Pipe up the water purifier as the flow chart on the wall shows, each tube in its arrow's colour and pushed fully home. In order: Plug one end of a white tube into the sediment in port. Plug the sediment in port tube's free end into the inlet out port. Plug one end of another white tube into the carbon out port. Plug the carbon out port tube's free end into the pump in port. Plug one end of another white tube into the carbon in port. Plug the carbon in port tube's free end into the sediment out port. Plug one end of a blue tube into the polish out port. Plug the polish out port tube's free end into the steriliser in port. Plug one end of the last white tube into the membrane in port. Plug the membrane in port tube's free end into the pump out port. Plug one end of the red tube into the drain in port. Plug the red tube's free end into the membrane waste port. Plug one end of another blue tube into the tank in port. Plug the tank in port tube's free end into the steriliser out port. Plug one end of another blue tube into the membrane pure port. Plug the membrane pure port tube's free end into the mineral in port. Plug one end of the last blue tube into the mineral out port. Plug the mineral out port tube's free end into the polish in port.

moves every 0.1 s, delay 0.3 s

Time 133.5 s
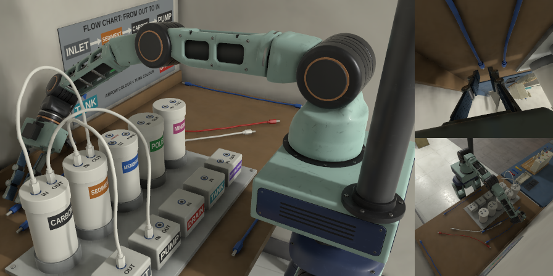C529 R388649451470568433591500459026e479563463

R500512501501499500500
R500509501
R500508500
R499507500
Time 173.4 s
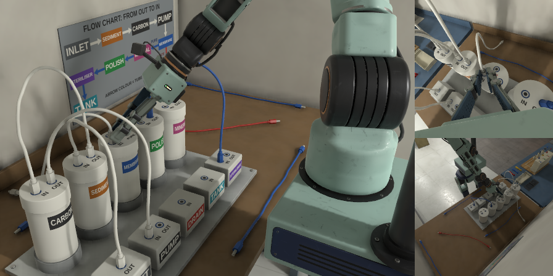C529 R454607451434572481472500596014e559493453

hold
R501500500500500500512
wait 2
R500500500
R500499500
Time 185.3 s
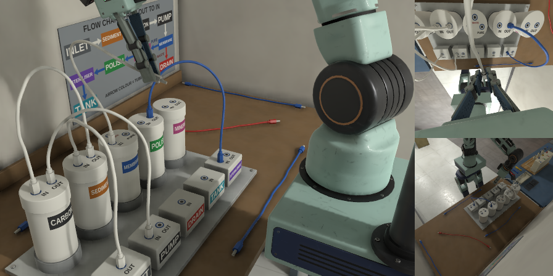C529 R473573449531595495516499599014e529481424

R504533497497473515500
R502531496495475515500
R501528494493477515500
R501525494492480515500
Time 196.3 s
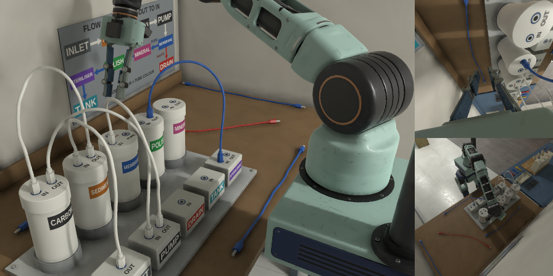C529 R441604503481591463589501455026e509531461

R503531547497531505500
R504533547498530505500
R504534547499529505500
R505535547500529505500
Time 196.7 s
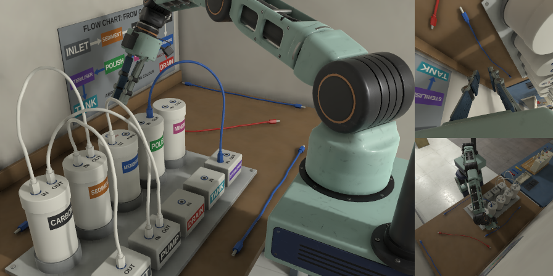C529 R441613519461586467564500423026e516542469

R505535545500527505500
R505533540501526505500
R504529532501523504500
R502523522502520503500
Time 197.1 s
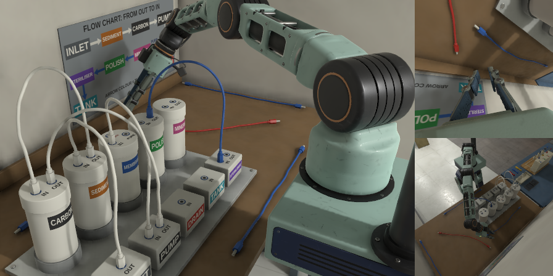C529 R443627539444582485525499403026e522552474

R500519512502515502500
R500517504502508501500
R500517501501503500500
R500513500
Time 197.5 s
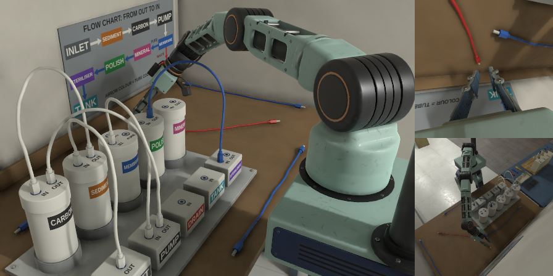C529 R445642555437577508486499401026e525557476

R500505500
hold
hold
hold
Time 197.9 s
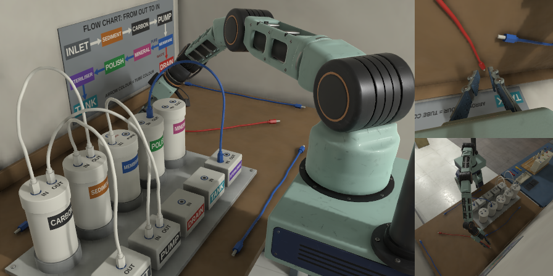C529 R445648557437576514478499402026e525558476

R500506502500496498496
R500511501499494496500
R500512499499496497500
R500508500
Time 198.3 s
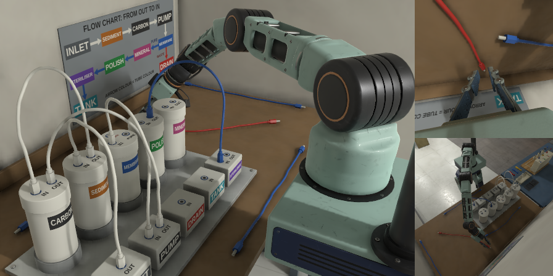C529 R445649557437576514479500402026e525558476

R500506501
R500508500
hold
hold
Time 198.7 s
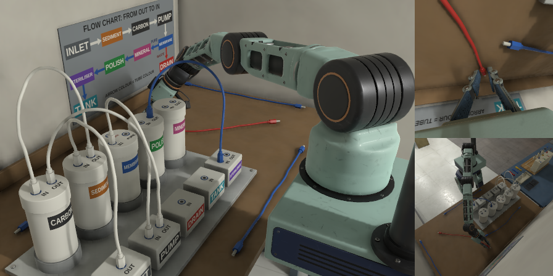C529 R445653557439579510484500401022e523570474

hold
R500503500500500500490
R500503500500500500490
R500503500500500500479
hold
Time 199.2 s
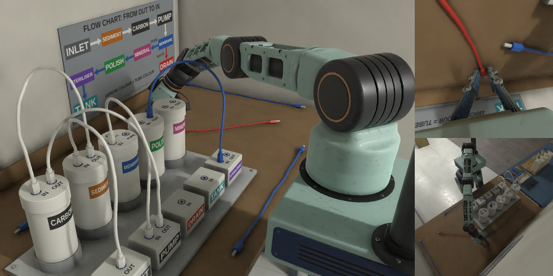C529 R445654557439579510484500401022e523573474

hold
hold
hold
hold
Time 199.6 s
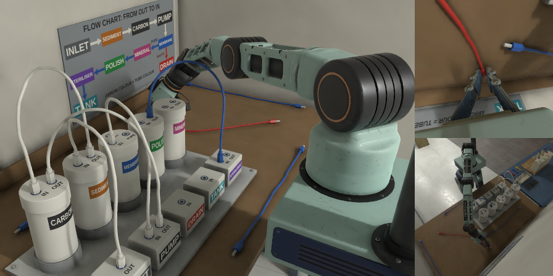C529 R445654557439578510484500401015e523573474

R501492500500500498500
R504482498499500496500
R512476494499500494500
R522480488499498492500
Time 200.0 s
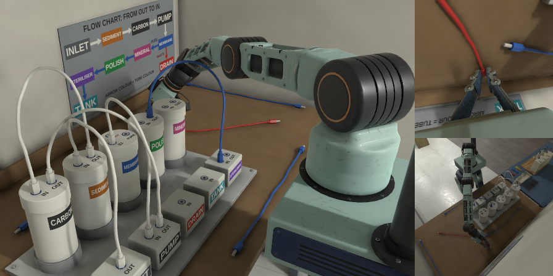C529 R445654557439578510484500401014e523573474

R534480483499490490500
R544481479498480489500
R550483478499475488500e517475503
R552485477500472488500e515475500
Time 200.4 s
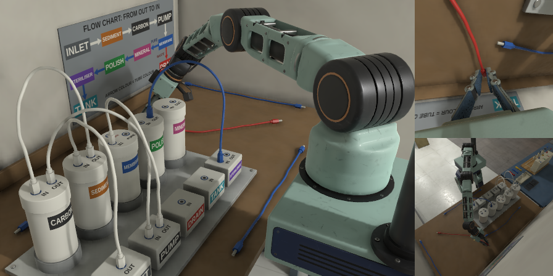C529 R450646555445583509484501401014e523555475

R551485477501472489500
R551486476502471490500
R551487476503471490500
R550487476503471490500
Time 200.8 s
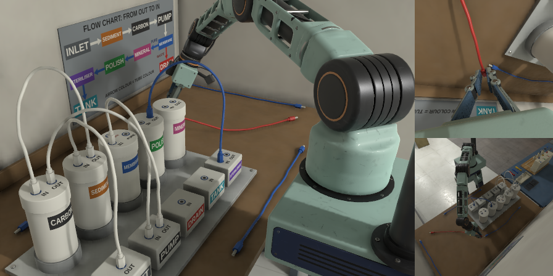C529 R467640547457590496512501401014e529541475

R549487477504470491500
R548488477505470492500
R547488477506470493500
R546488476507470494500
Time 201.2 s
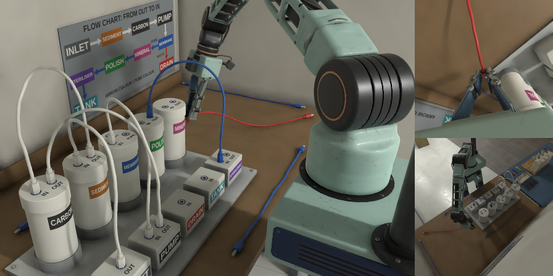C529 R492633535477596486556501417014e533526472

R546488476508469494500
R544488477508470495500
R542488477509470497500e524465474
R541489476509469498500
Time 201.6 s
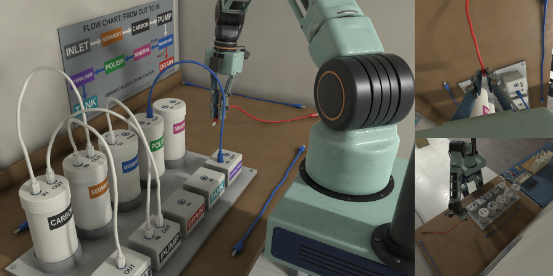C529 R510629526491599488583501445014e538509464

R538489476508470499500
R536490476508471500500
R533491477508472501500
R530491479507473502500
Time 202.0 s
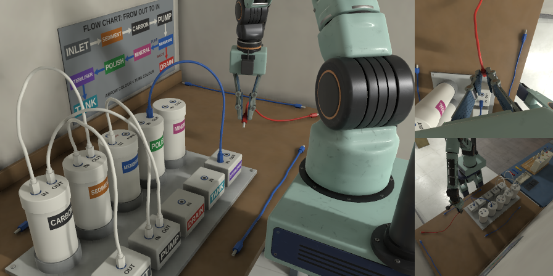C529 R531624515500600502600500492014e548493452

R525492481506475503500
R523493482506476504500
R520493483506478504500
R517493485505480504500
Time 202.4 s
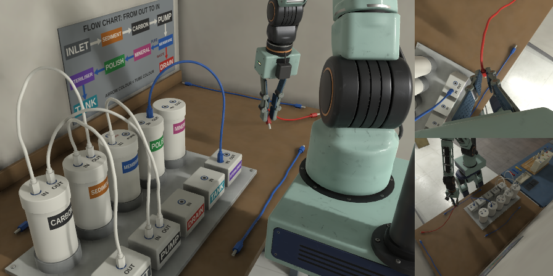C529 R544620506496599513596499530014e561483440

R510496492503487503500
R504499497
hold
hold
